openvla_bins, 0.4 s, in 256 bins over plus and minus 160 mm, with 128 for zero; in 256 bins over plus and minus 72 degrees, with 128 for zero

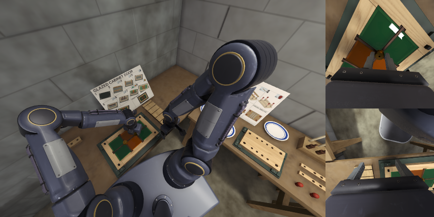R 41 146 676, -1 58 81, -72 57 -41, 91. L -192 174 774, -1 58 82, 98 17 -11, 31. Base. Camera 768, 0 -58 -81

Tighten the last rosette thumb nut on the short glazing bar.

128 128 128 128 128 128 212 128 128 128 129 84 66 90 128 128 128
